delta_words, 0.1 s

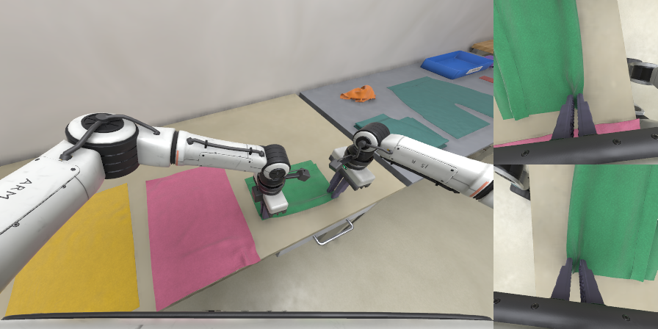R 308 558 339, 0 100 0, -30 0 95, 14. L 60 558 260, 0 100 0, 30 0 -95, 7. Base. Head 0 50. Camera 1373, 0 77 64, 100 0 0

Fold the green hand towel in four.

R down 1 away 2 close 7 L left 1 down 1 away 2 tipaway 0 close 3 B500500500
